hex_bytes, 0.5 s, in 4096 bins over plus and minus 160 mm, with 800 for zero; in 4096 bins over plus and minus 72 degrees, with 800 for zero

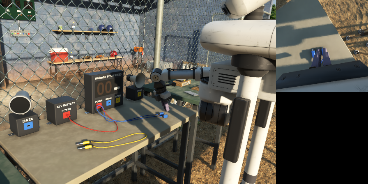R 189 443 1204, 34 93 14, 48 -4 -87, 8. Base. Camera 500, 1 28 96, 100 -4 0

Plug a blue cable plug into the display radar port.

72879C8966A4A3D738EA9800800800
